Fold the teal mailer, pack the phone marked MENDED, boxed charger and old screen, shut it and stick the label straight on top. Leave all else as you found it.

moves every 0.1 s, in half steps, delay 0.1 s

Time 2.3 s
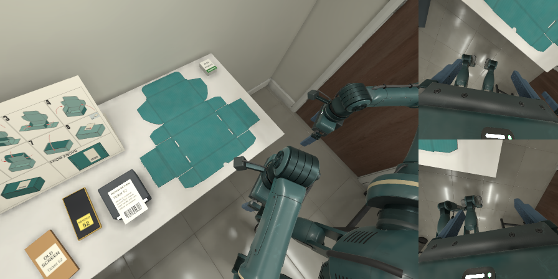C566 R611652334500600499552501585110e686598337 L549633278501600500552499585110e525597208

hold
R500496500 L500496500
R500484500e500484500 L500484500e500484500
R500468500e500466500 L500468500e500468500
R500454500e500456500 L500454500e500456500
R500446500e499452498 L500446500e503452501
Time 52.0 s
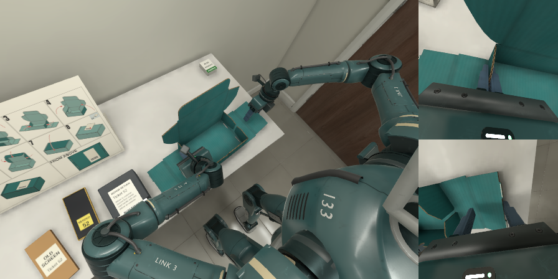C566 R567678362488599490577516562055e645600364 L496680318456572554578500563002e465612245

R477472480512498488500 L505510502502502504500
R475474479511498486480
R475470481509500487500
R476464482508500489480
R480458485507500492500
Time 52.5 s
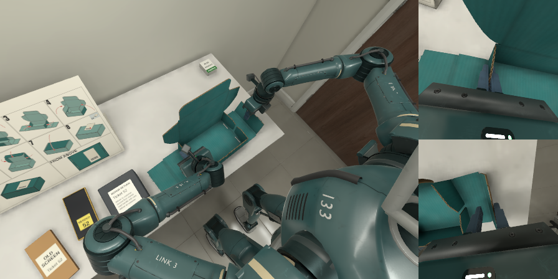C566 R562671357498600499577502563022e637598366 L497680318456572554578500563002e465612245

R486458489507500492483e469472504
R494468496
R498478501
R498488501500500500500
hold
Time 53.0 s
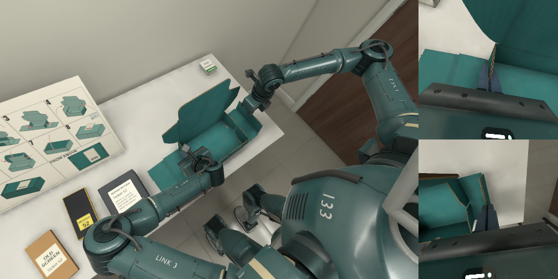C566 R560662356503600503578495563002e631593367 L497680318457572554578499563002e465612245

hold
hold
R491492495505500496500
R482484489510500489500
R475482485513500485500
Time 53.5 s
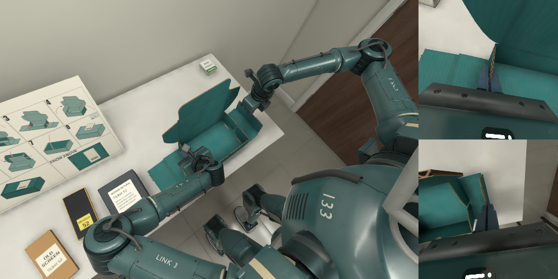C566 R559661355507600506578491563002e629592367 L497680318457572554578500563002e465612245

R475482483512498488500
R473480480509500491500
R466476474505500496500
R460480470
R460486470499498503516
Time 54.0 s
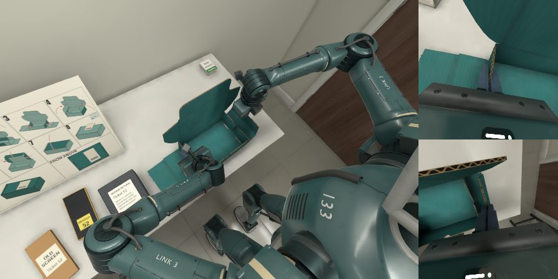C566 R551655348517597514576478561002e612588365 L497680318456572554578500563002e465612246

R473496480
R490500493499500503500
R498502501
R504500505499500503500
R530496526492500511500
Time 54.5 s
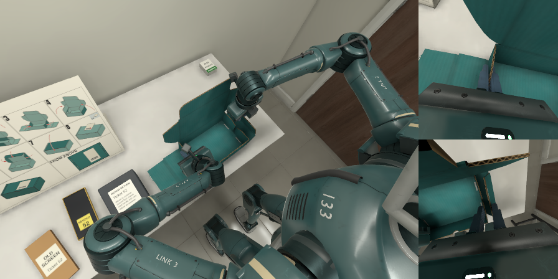C566 R548654346516598514576479562018e609588365 L497680318456572554578500563002e465612246

R560492549483500521507e620498517
R580492562481500526500
R583496565484500527500
R583506565489500525500
R580518562498500525500
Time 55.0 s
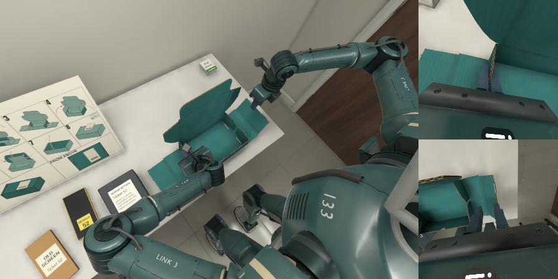C566 R565652360496600502578502563025e638589366 L497680319457572554578500562002e465612246

R562546548501502526500
R539572531502502528500
R510590507499502527500
R485594487495502527500
R461582469489502527500e496528500
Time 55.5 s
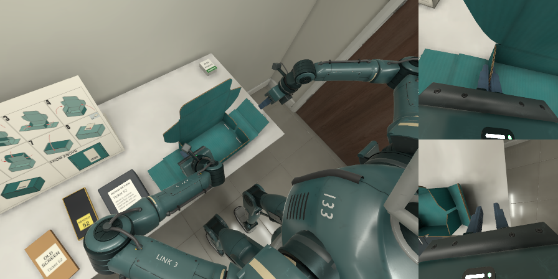C566 R576669368472596501576521562025e663596358 L497680319457572554578500562002e465612246

R451562461483500525500
R451534461483500521500
R458510467487500515500
R465482472
R471464476500500500515
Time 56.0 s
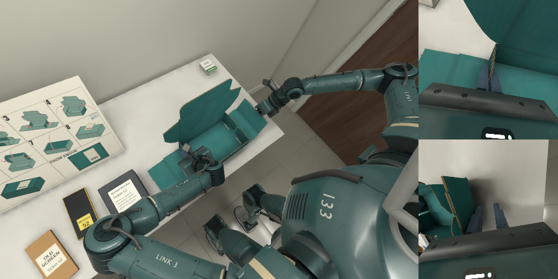C566 R565680359455589490570542558025e660602359 L497680319457572554578500562002e465612246

R475452481506500493500
R480452485511500486526
R480454485518500481500
R475460481518500478513
R466472474518500478500
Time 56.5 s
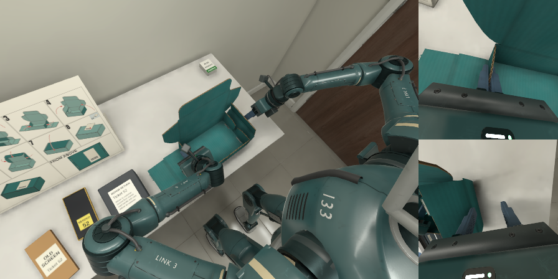C566 R559668354465594499574528561059e653600362 L497680319458572555578499562002e465612245

R456486467517500479500e405488522
R448502460512500483500e395492516
R445512457511500490497e404506507
R457522469514500496500e428514501
R475530489518500500492
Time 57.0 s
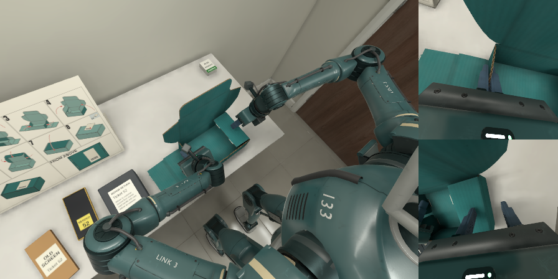C566 R547666345478597512577509563056e630598367 L497680318457572554578500563002e465612246

R486540502522502501500
R488544508526502503492
R491542509524500509500
R497538512521500512490
R502536514520500515500
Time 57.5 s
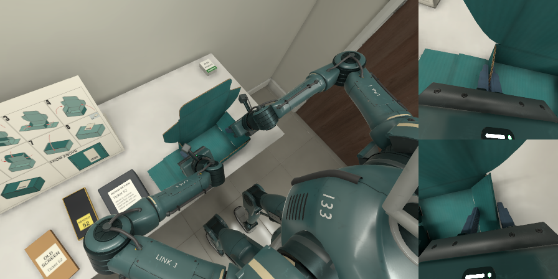C566 R543675345474591532577500564036e620603365 L497680318456572554578500563002e465612246

R504532518521500517491
R508528516516500515500
R511524519511502510493e514512498
R510522517506502504500
R509518515504502498483
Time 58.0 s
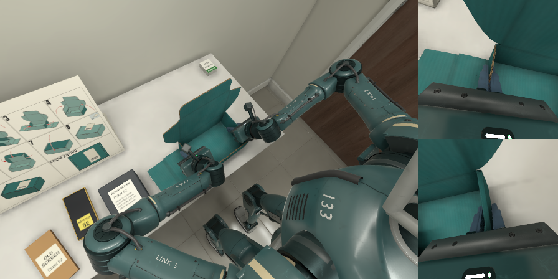C566 R544680347462582544577501563017e623609364 L497680318457572554578500562002e465612246

R510518513506500493500
R509516514508500489500
R508514512507500492500
hold
hold
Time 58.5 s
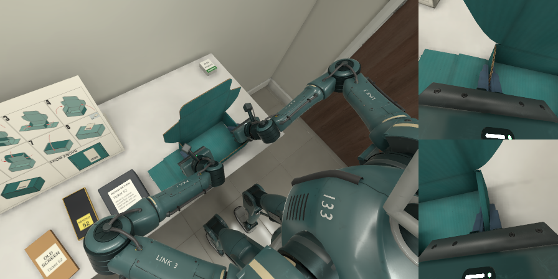C566 R545681348465582546577498563009e622609364 L497680318457572554578500562002e465612246

hold
hold
R508516512509500491500
R506518513510500489500
R508520512513500485500
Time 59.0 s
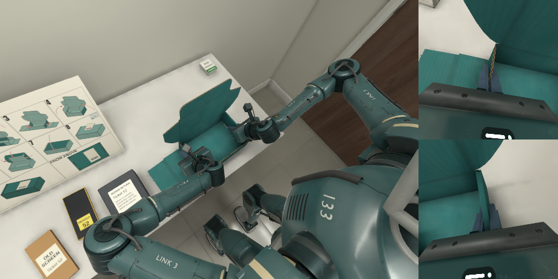C566 R545681348465582546577497564009e622609364 L497680318457572554578500562002e465612246

R509524514515502484510
R509524515513502485504
hold
R505522511508502494497
R507526510506504495504
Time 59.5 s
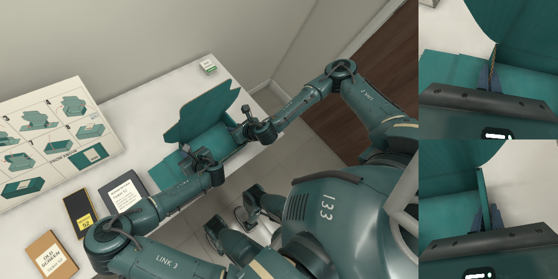C566 R545682348469582548576491564014e619609364 L497680318457572554578500562002e465612246

R507528510
R503530507505502497500
hold
R503528507
R503530507
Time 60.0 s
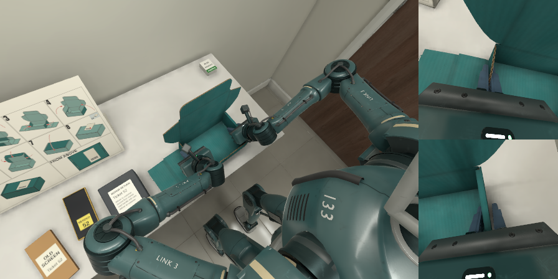C566 R545682348471582549576489563019e618610364 L497680318457572554578500562002e465612246

R501530506506502499505
R500532504
hold
R497530504
R497528504
R495518504506502504500
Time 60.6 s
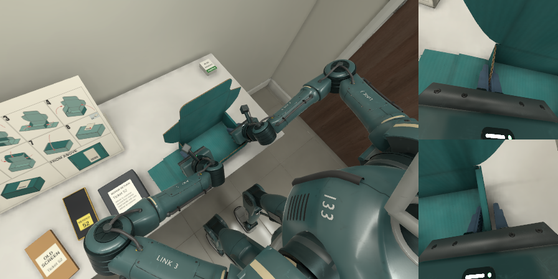C566 R546682348472583548576489564024e618610364 L497680318457572554578500562002e465612246

R494506505505502506500
R494504505
hold
hold
hold
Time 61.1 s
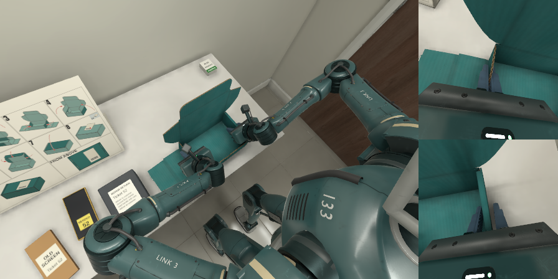C566 R545682348470582549577490563024e619610364 L497680318457572554578500562002e465612246

R501504506495502509476 L500510500504500503523
R503500507488502517500e538490506 L499506498503500501500
R503500507e531494505 L505484496494502492500
R503500507498500505500e513498500 L512456488486504480500
L514434487483504473500
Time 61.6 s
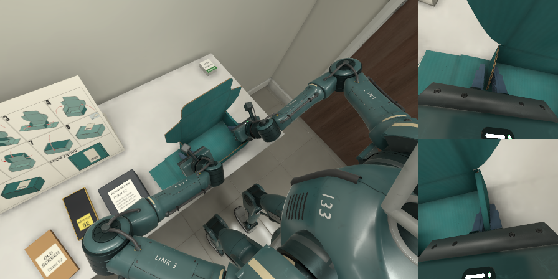C566 R545681349464582545578499563009e624609364 L497679318459575552578499562021e465611245

L516434482481504469540
L518438476478504468540
R503502501 L514448469478504468540
R517502512 L505480464478504468537
R532500527 L493514461477504469500
